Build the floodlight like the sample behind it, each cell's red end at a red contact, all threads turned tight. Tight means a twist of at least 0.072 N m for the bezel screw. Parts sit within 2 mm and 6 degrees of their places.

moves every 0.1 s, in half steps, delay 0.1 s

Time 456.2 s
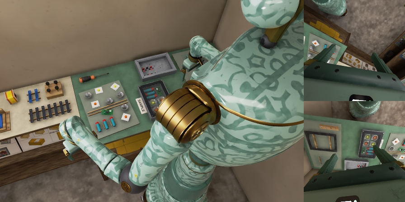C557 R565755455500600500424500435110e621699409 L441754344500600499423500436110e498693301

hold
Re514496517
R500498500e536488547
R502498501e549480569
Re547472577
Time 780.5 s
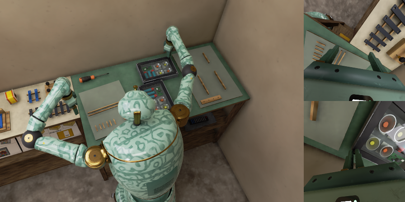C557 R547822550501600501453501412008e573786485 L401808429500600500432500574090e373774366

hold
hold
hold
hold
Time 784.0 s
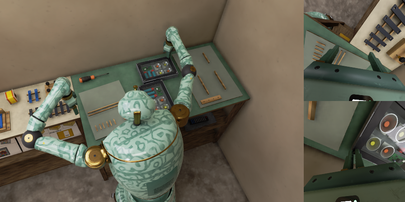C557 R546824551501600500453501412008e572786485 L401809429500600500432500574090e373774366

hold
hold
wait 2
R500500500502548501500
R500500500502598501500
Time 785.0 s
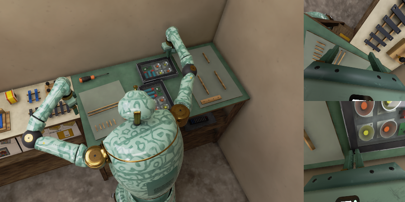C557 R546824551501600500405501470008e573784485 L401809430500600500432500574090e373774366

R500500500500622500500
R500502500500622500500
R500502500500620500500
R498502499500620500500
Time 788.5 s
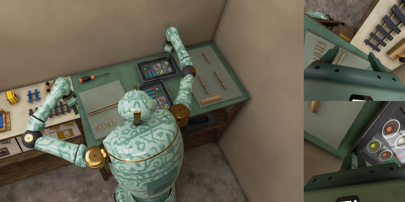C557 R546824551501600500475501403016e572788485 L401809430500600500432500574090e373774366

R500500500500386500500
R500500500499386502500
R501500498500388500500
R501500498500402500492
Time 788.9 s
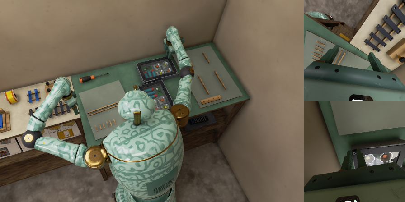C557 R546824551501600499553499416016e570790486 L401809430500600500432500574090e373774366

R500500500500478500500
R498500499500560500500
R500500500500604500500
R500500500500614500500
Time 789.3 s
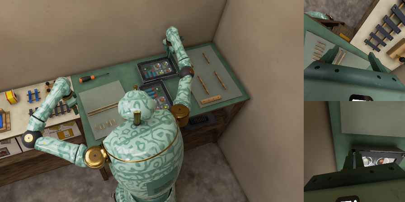C557 R547824551501600500553499415009e569791486 L401809430500600500433500574090e373774366

R500500500501614498500
R500500500501614498500
R500500500500614500500
R500500500500614500500
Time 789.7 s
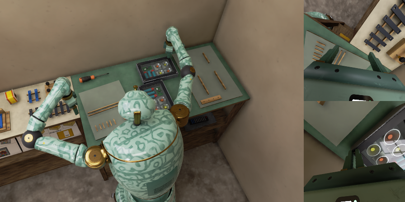C557 R547824551502600500474500403009e571788485 L401809429500600500432500574090e373774366

R500500500503614500500
R500500500503614500500
R500500500500614500500
R500500500500612500500
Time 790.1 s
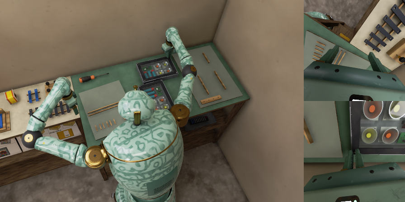C557 R546824551502600500411502453009e573786485 L401808429500600500432500574090e373774366

R500500500500612500500
R500500500500614500500
R500500500501614498500
R500500500501614498500
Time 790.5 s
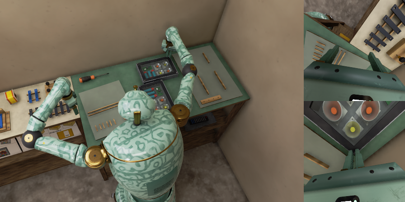C557 R546824551502600499406502533009e573784485 L401809429500600500432500574090e373774366

R500500500501614498500
R500500500500612500500
R500500500502612501500
R500500500503606500500
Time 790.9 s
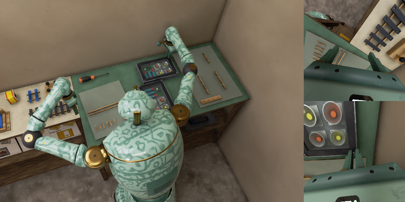C557 R546824551502600499459502591009e573782485 L401809429500600500432500574090e373774366

R500500500501568498500
R500500500500526500500
hold
hold
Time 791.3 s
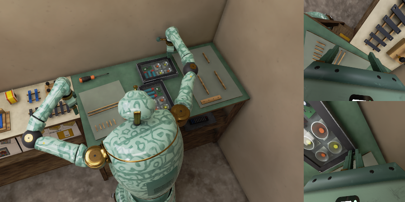C557 R546824551502600499499501600009e574781485 L401809430500600500432500574090e373774366

R500500500500454500507e500498500
R500500500500408500500
R501500498500388500500
R501500498500386500500
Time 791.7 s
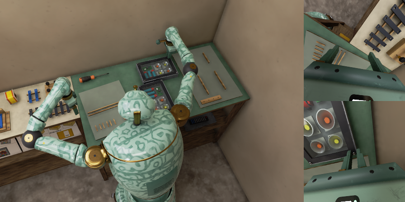C557 R546824551502600500459501591015e573781485 L401809430500600500432500574090e373774366

R503500500500386500500
R501500498500386500500
R501500498499388502500
R501500498498388499500
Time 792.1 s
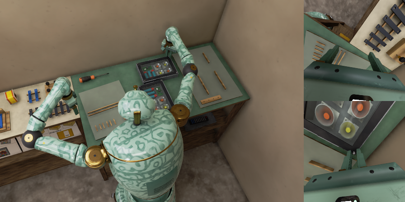C557 R546824551502600501405501532016e574783485 L401809430500600500432500574090e373774366

R501500498498388499500
R500500497500386500500
R500500497499386502500
R501500498500386500500
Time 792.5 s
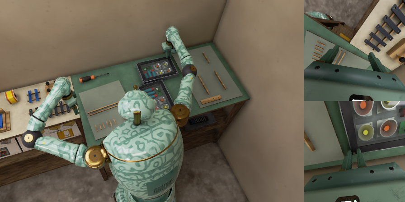C557 R546824551501600500412501453016e573786485 L401809430500600500432500574090e373774366

R501500498500386500500
R500500500500386500500
R500500500500388500500
R500500500500386500500
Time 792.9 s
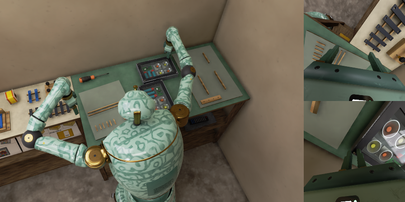C557 R547824551501600500475500403015e572788485 L401809430500600500432500574090e373774366

R500500500500386500500
R501500498500388500500
R501500498500388500500
R501500498500402500492
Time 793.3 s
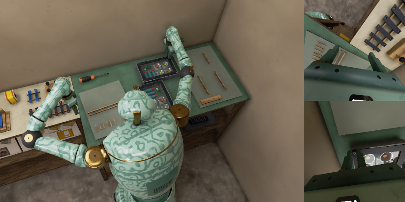C557 R546824551501600500553499415016e570790486 L401809429500600500432500574090e373774366

R498500499500476500500
R498500499500560500500
R498500499500606500500
R500500500500614500500
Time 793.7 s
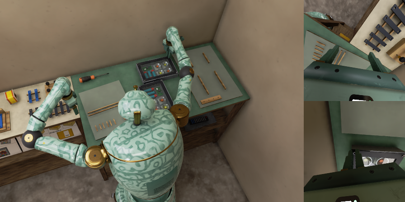C557 R547824551501600500553499415008e570791486 L401808430500600500433500574090e373774366

R500500500500614500500
R500500500500614500500
R500500500501614498500
R500500500501614498500
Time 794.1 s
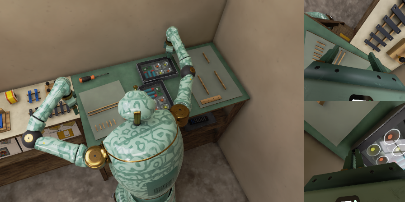C557 R547824551501600500474500403008e571788485 L401808429500600500432500574090e373774366

R500500500500614500500
R500500500502614501500
R500500500501612498500
R500500500500612500500
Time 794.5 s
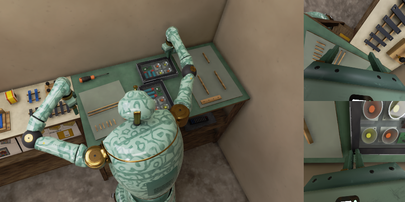C557 R547824550502600500411502454008e572786485 L401809429500600500432500574090e373774366

R500500500500614500500
R500500500501614498500
R500500500501614498500
R500500500503612500500
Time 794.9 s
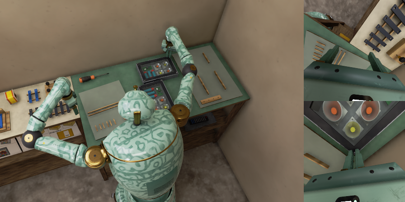C557 R546824550502600499406502533008e573784485 L401809429500600500432500574090e373774366

R500500500503612500500
R500500500500614500500
R500500500500614500500
R500500500500606500500
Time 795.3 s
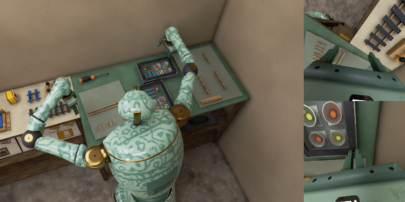C557 R546824551502600499460501592008e573782485 L401809429500600500432500574090e373774366

R501500498500568500500
hold
hold
hold
